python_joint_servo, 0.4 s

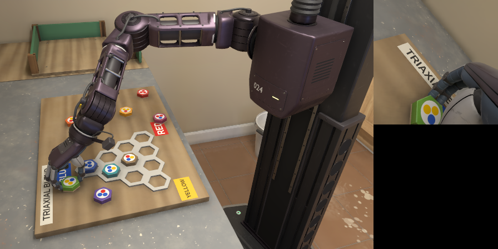R joints 91 34 -113 86 54 -52 75, 614 -135 37, 0 0 -100, 100 -5 0, 35, tips 13 14 104, 20 62 105, 5 61 105, -8 34 53, -17 33 47. Torso joints 609. Base. Camera 722 500 632, -47 -67 -57, -83 55 5
arm.servo_j([1.586, 0.590, -1.968, 1.495, 0.936, -0.899, 1.302])
arm.gripper.move(0.035)
arm.move_thumb(0.013, 0.014, 0.104)
arm.move_index(0.020, 0.062, 0.105)
arm.move_middle(0.005, 0.061, 0.105)
arm.move_ring(-0.008, 0.034, 0.053)
arm.move_little(-0.017, 0.033, 0.047)
torso.move(0.609)
base.move(0.000, 0.000, 0.000)

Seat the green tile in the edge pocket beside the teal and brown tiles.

arm.servo_j([1.660, 0.672, -1.945, 1.715, 0.938, -0.972, 1.295])
arm.gripper.move(0.020)
arm.move_thumb(0.014, 0.029, 0.102)
arm.move_index(0.019, 0.054, 0.103)
arm.move_middle(0.005, 0.053, 0.102)
arm.move_ring(-0.008, 0.034, 0.049)
arm.move_little(-0.018, 0.034, 0.044)
